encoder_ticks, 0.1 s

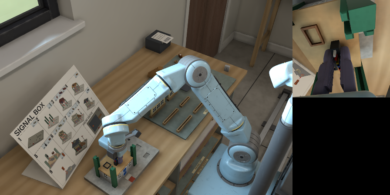R joints -13 32 47 96 -47 75 -43, 417 357 97, 0 0 -100, -100 0 0, 11. Torso joints 403. Base. Camera -74 863 1062, 43 -60 -68, -82 -58 0
1896,2414,2579,3141,1516,2896,1559,11,403,0,0,2048

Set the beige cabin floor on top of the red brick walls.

1896,2414,2579,3142,1516,2894,1560,26,403,0,0,2048
